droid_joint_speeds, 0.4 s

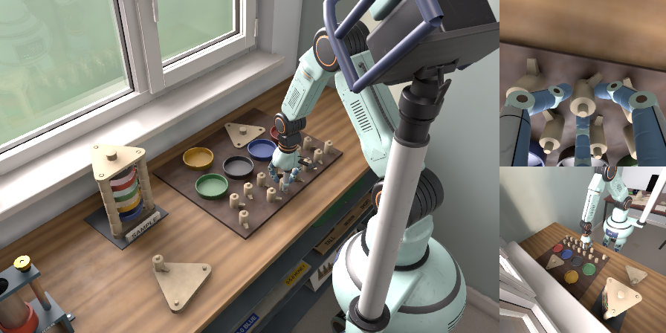R joints 14 36 119 2 21 -87, 410 -104 46, 0 -1 -100, 32 95 0, 33, tips 0 -24 146, 21 12 146, -22 13 146. Torso joints 318. Base. Camera -195 761 1041, 50 -56 -66, -74 -67 2

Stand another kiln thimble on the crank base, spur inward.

[0.00, 0.01, 0.00, 0.00, -0.01, 0.00, 0.91, 0.000, 0.016, -0.004, -0.017, -0.012, -0.007, 0.017, -0.012, -0.006, 0.000, 0.000, 0.000, 0.000]
